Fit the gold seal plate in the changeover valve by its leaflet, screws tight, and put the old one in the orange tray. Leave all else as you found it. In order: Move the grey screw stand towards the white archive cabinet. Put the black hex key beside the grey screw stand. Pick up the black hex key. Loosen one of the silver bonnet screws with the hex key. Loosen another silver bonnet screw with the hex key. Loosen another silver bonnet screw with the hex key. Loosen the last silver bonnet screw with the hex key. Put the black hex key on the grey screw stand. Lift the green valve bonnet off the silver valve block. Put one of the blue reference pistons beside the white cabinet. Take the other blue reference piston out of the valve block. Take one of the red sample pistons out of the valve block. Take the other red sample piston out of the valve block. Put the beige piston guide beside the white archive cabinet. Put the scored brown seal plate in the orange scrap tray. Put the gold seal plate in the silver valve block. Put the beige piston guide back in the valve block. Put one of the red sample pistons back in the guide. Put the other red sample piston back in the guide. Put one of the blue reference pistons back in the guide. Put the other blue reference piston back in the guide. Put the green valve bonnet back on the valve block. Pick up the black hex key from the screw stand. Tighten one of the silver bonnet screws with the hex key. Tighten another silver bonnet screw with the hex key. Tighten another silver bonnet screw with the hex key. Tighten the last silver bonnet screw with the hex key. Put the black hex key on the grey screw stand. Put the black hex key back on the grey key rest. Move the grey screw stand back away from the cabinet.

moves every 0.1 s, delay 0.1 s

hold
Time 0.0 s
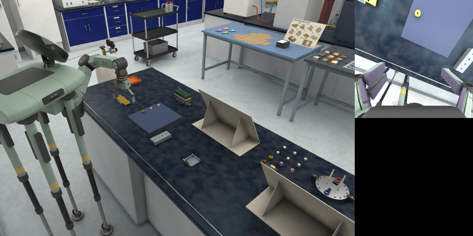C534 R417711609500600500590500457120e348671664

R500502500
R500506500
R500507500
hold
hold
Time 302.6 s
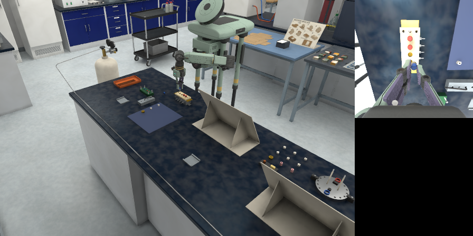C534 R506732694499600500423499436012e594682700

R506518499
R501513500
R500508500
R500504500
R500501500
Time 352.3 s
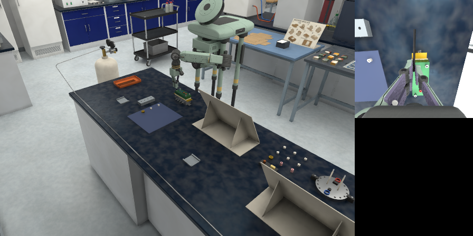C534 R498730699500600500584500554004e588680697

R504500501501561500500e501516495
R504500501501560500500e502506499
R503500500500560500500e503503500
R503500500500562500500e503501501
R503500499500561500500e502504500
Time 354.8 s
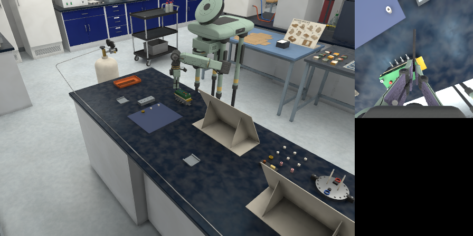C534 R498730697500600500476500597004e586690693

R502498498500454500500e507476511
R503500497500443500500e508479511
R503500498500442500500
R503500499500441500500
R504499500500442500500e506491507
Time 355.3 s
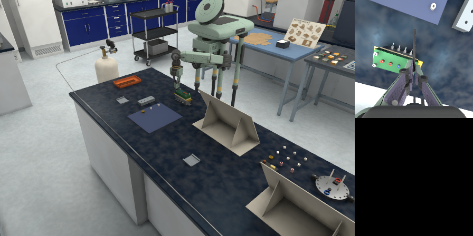C534 R499729696501600500410500544004e588680697

R504499500500441500500e504502502
R503500500500442500500e504502501
R503500502500442500500e503502501
R503500503500443500500e503496504
R502501503500443499500e502498502
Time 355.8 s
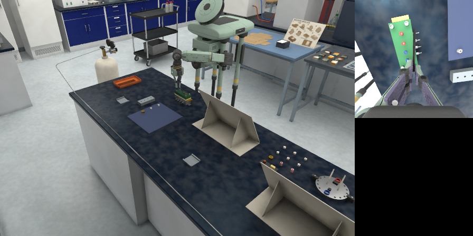C534 R501729697500600500419500442004e591678699

R501500503500442499500e500502499
R500500503500442500500e501502500
R500500503500443500500e500502499
R500500504500442500500e499499500
R499500504500441500500e499497501
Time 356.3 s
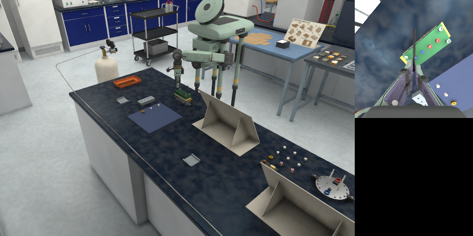C534 R501729699500600500511500401004e591678700

R498500503500442499500e497499499
R497499502500442499500e496503496
R496500501500441500500e496502497
R496500501500441500500e497501498
R497500500500441500500e497499499
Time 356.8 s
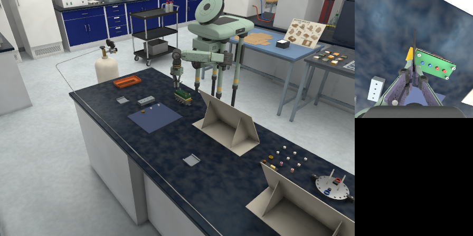C534 R500729700500600500592500462004e590677699

R497500499500442500500e497497500
R497500499500442499500e496497499
R497500499500443499500e496502497
R498500498500455500500
R499500498500471500500e500494503
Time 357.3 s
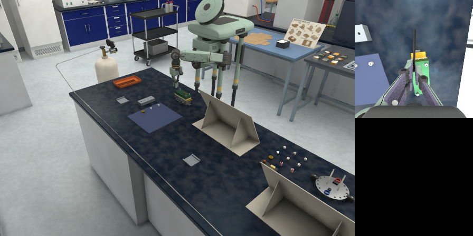C534 R498729699500600500580499560004e588677698

R500503499500485500500
R499506500
R500505500500499500500
hold
hold
R501501501500514500500
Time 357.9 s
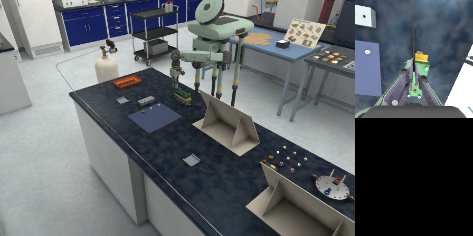C534 R498731699500600500566500575004e588676699

R501500502500529500500
R502500502500543500500
R503500502501552500500
R503500502501555500500
R503501501500555500500e500514495
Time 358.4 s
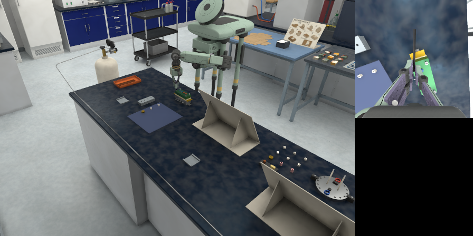C534 R499731699500600500596500527004e588683696

R503501501500556500500e503501501
R503501500501556500500e503501501
R503501500501557500500e503502501
R503500499501555500500e502504500
R503501499500556500500e503499502
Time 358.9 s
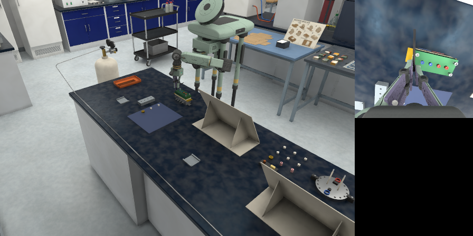C534 R500731699500600500573500432004e589687695

R502501498501556500500e502500501
R501500498501550500500e501497502
R501500498501545499500
R501500499500543500500e500498501
R500500499500542500500e500498500
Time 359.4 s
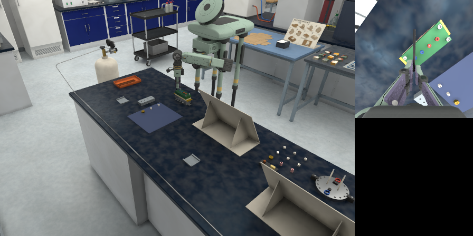C534 R501731698500600500487500401004e590688695

R500500499500542500500e500499500
R499500499501542499500e498499499
R499500499501542499500e497502498
R499500499500542500500e498497500
R499500499500542500500e499500499
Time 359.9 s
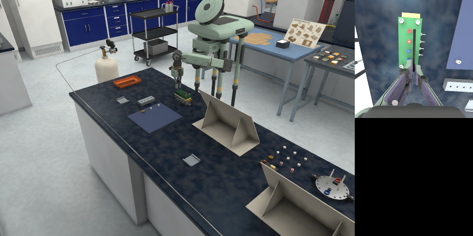C534 R501731697500600500422500437004e589687695

R498500499501542500500e498497500
R498500500501542500500e497498500
R498500500500542500500
R498500501500543500500e497501498
R498500501500540500500e499497500
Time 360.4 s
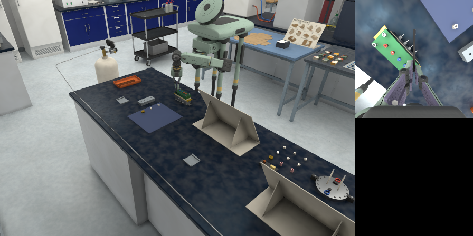C534 R500731696500600500400500509004e588688695

R499500501500531500500
R500500501500522500500
R501500500500493500500
hold
hold
